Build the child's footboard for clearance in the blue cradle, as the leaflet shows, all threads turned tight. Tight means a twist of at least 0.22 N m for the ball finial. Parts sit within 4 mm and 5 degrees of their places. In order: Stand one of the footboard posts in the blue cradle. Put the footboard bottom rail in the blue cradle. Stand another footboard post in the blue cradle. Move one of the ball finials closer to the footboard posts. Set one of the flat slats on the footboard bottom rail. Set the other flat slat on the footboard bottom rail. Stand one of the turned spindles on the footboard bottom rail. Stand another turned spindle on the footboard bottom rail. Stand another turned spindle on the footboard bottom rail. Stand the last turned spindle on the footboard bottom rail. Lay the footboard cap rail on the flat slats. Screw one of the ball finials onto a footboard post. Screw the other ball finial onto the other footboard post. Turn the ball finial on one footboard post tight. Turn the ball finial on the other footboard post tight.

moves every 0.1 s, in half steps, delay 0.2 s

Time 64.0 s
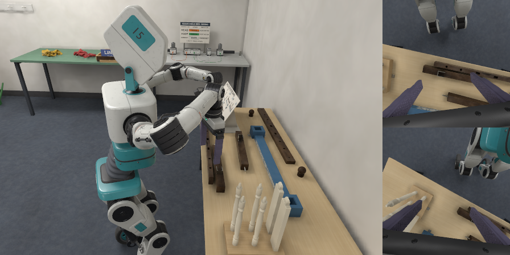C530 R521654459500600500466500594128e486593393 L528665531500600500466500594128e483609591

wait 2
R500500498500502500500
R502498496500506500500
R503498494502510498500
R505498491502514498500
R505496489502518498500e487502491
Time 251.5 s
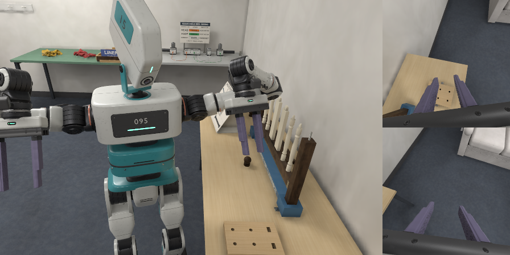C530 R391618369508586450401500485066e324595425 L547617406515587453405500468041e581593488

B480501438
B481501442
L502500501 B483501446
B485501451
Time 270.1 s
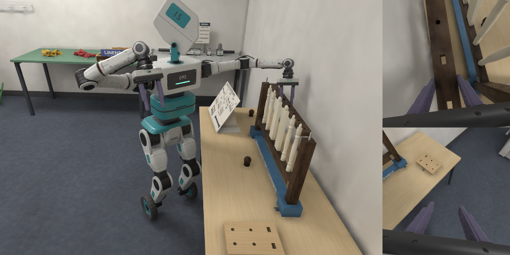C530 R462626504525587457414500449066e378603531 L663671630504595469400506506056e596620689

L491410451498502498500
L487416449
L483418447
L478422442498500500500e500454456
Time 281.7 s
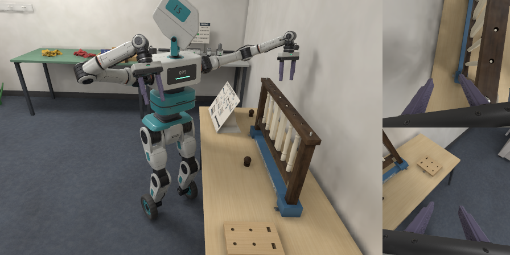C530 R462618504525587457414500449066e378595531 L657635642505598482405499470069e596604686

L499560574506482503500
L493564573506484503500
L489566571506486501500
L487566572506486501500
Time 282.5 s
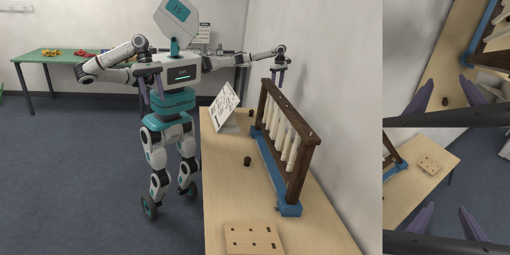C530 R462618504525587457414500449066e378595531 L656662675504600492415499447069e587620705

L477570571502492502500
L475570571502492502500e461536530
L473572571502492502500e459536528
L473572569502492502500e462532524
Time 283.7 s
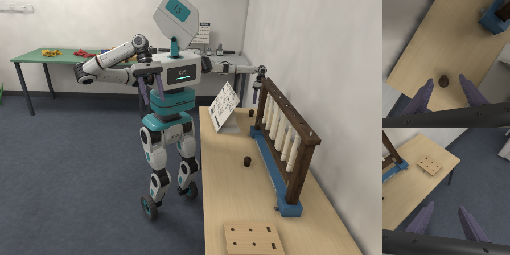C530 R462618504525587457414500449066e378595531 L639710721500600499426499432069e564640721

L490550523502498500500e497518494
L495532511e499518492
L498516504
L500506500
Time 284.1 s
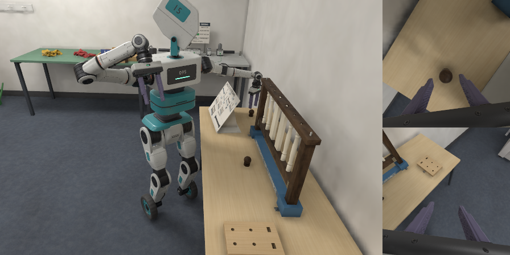C530 R462618504525586457414500449066e378595531 L635724729500600500428500431069e562644721

hold
hold
hold
L500506500
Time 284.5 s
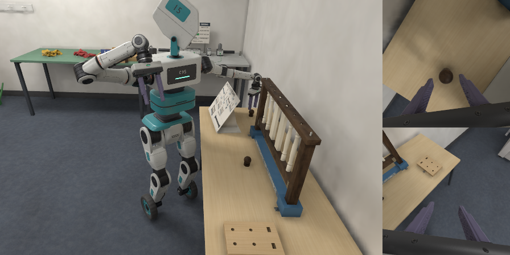C530 R462618504525587457414500449066e378595531 L635726730500600500428500431069e562645720

L502516502
L502530502
L502544502
L500552500
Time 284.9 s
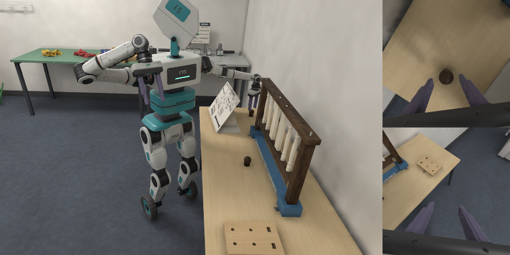C530 R462618504525587457414500449066e378595531 L635729730500600500428500431069e562646720

L500554500
L500542500
L500526500
L500514500
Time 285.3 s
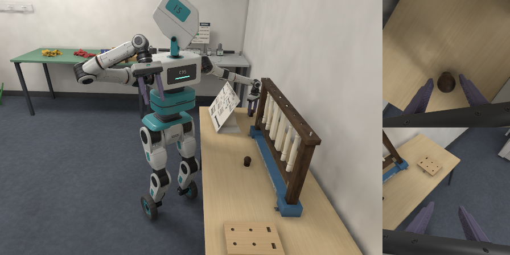C530 R462618504525587457414500449066e378595531 L635740730500600500428500430069e565649716

hold
hold
hold
L500500500498500500460
L500500500498500500460
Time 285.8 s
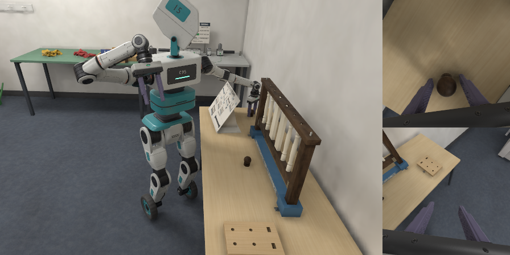C530 R462618504525587457414500449066e378595531 L635743730500600500428500431069e566651715

L500500500500500500460
hold
hold
L500500500500500500460
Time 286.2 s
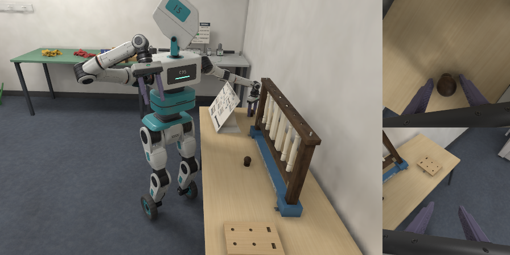C530 R462618504525587457414500449066e378595531 L635743730500600499428500430069e566651714

L500500500500500500490
L500500500500500500490
L500500500500500500490
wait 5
L500492500
L500482500
L500470500e491494511
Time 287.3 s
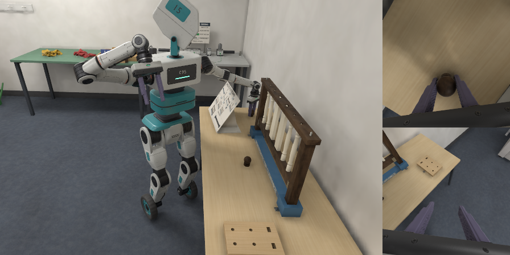C530 R462618504525587457414500449066e378595531 L635743730500600500428500430044e566651715

L500458500
L498448496
L497440486498502500500
L491436471494506499500e470486523
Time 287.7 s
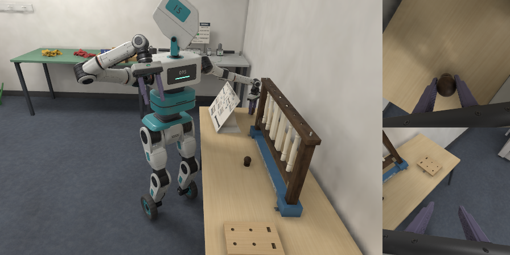C530 R462618504525587457414500449066e378595531 L635736730500600500428500430044e564649717

L486434457492510497500e462492524
L481432448491512495500e462496522
L478432440489512495500
L477436436490512497500
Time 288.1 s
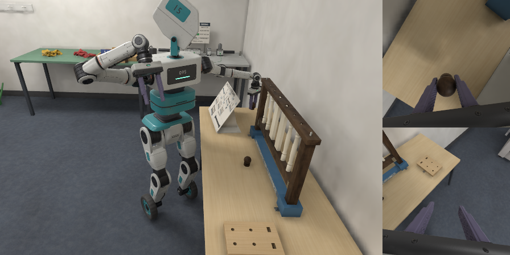C530 R462618504525587457414500449066e378595531 L633722724502600496425499434044e557645723

L475438434490514497500
L473438432489514495500e475504509
L471436429489514495500e478508504
L470436427491516495500e484498506
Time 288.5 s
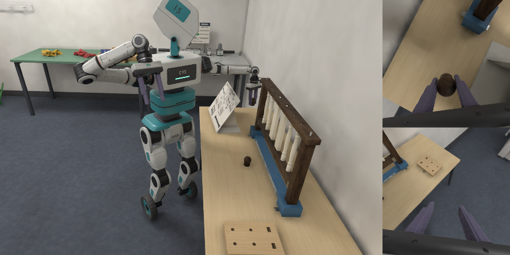C530 R462618504525587457414500449066e378595531 L628707711506599490419499441044e550643727

L468436425491516495500e487474513
L466440427493516495500e491476511
L467442429494516497500e497478508
L467444429494514497500e499470510
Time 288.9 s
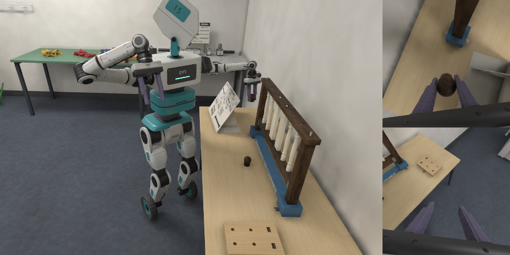C530 R462618504525587457414500449066e378595531 L622693695509598483413500451044e545642729

L465448429496514496500e507474505
L465450429498516498500e518488498
L467452431500516498500
L467454429502514498500e532468497
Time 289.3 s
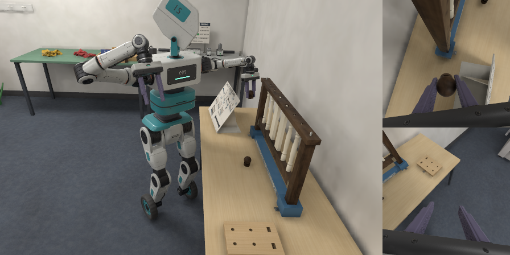C530 R462618504525587457414500449066e378595531 L614680679511597479408502461044e545636731

L466456427502514498500e538462494
L468458427502516500500e551472485
L470462427504516500500e560478478
L472466424506516499500e573478466
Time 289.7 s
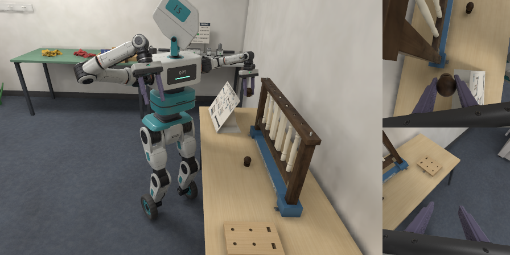C530 R462618504525586457414500449066e378595531 L606670663511597480404505472044e552631730

L474468422506518501500
L478468422508518501500
R500500500 L480470420508516501500
L482474417508518503500
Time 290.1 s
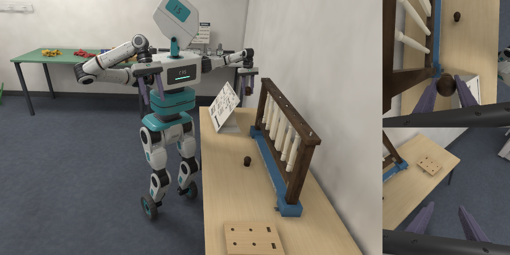C530 R462618504525587457414500449066e378595531 L600662647509598483401506485044e568625722

L483476415510518503500
L485478413510518503500
L487478411511520505500
L489480415511518505500e548462397
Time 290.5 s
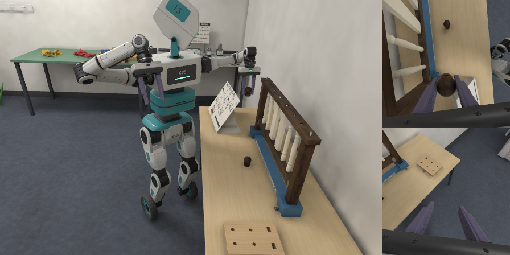C530 R462618504525586457414500449066e378595531 L596655628505599490400505499044e587617704

L492484424508516503500
L495488446506512501500
L497494468502508502500
L499496486
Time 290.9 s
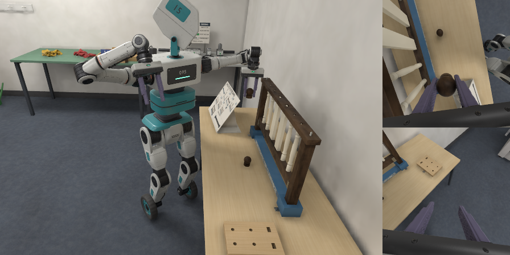C530 R462618504525586457414500449066e378595531 L593651610501600498401501513044e598609681

L500498496500500500500
hold
hold
B500500499
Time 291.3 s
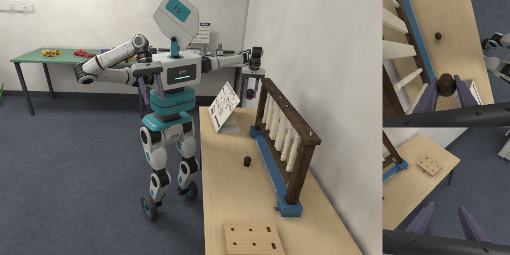C530 R462618504525586457414500449066e378595531 L593650605500600500401500516044e599607676

B496500492
B490500478
L498498500 B483501462
R494498503 B478501449
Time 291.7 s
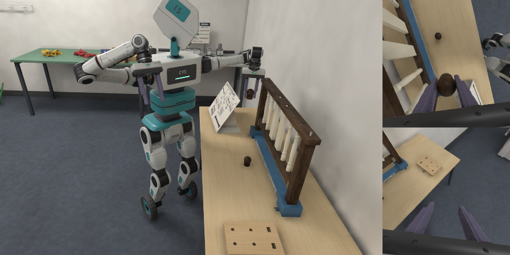C530 R460618505525587457413500450066e377595532 L592650604500600500401500517044e599607675

L498500498 B473501439
R498500500 B471502434
B470502432
B471502434
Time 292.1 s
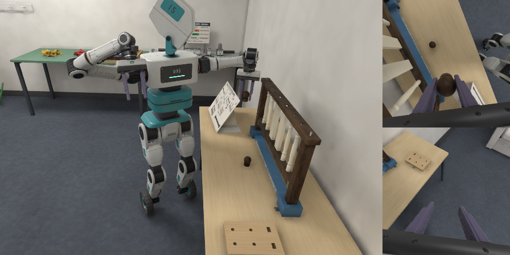C530 R436618515518587453407500463066e358595555 L581650594500600500405500532044e599607663

R500500500 B474501441
R500500500 B479501451
B484501463
R504500498 B490501477
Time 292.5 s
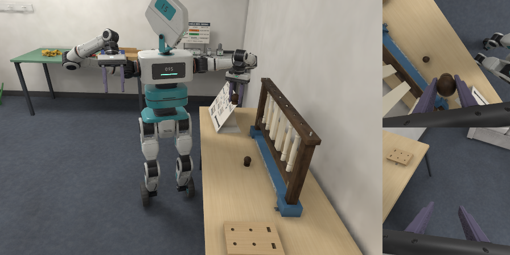C530 R406618536509586450401500483066e338596590 L565650583500600500413500550044e596607647

R503500498 L503500501 B498500491
L503500501 B508500496
R501502495 B519500492
B531499485
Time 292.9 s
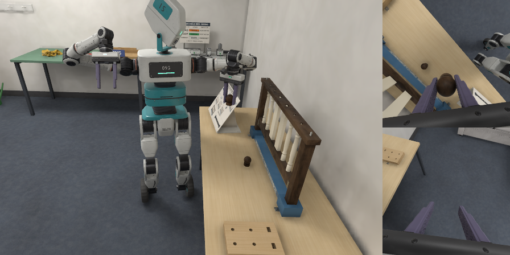C530 R396618545505586450400500491066e333596605 L558650580500600500418500557044e594607641

B541499479
B549499474
B555499471
R500500500 B560498469
